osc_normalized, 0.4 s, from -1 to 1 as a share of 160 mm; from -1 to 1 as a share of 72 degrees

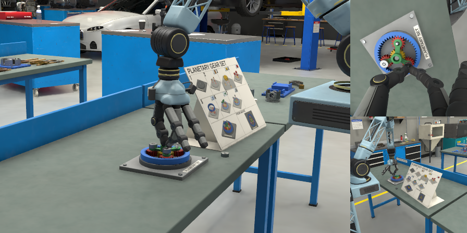R 480 366 954, 1 0 -100, -95 30 -1, 0, tips 0 -10 176, 30 125 157, 0 10 179, -30 124 157. Camera -345 1546 1351, 55 -81 -22, -82 -57 3

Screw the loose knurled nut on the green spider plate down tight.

[0.000, -0.011, 0.001, -0.002, -0.002, 0.603, 1.00, 0.000, 0.007, -0.002, 0.000, -0.043, 0.035, 0.000, -0.008, -0.005, 0.000, -0.063, 0.047]
